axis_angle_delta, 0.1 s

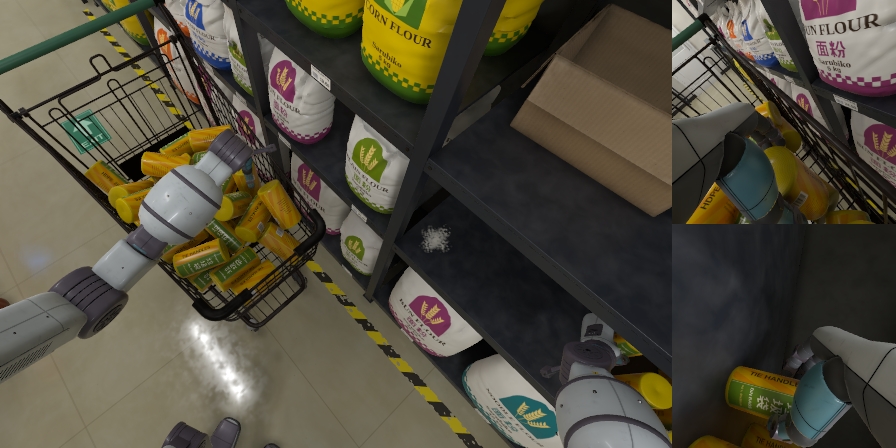R 778 -814 785, 18 -84 -51, 97 23 -3, 52, tips 22 24 153, 29 96 154, 6 97 154. L 810 300 787, 0 -1 -100, -63 -78 1, 96, tips 21 1 153, 30 -116 155, 6 -116 154. Base. Camera 349 -226 1675, 42 19 -89, 44 -90 2

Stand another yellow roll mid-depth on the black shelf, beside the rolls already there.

right position: 0.0 0.0 0.0; rotation: -0.29 0.88 -0.37 0.1; gripper: 3.7; thumb: 0.2 1.7 -0.3; index: 0.0 -1.3 -0.2; middle: 0.0 -0.3 0.0
left position: 0.0 0.0 0.0; gripper: 9.6; thumb: 0.0 -0.2 0.0; index: 0.0 0.1 0.0; middle: 0.0 0.1 0.0
base: 0.0 0.0 0.0
